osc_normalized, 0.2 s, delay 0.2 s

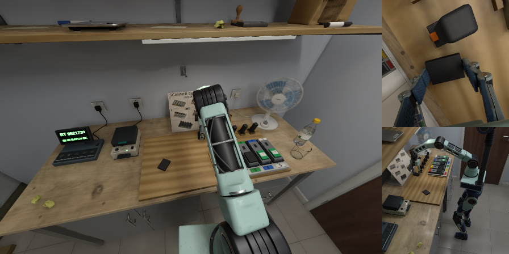R 656 18 49, 0 0 -100, -100 5 0, 69. Base. Camera 4 130 703, 74 -4 -67, -5 -100 0

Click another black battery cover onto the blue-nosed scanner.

[0.000, 0.000, 0.000, 0.000, 0.000, 0.000, 0.19, 0.000, 0.000, 0.000]
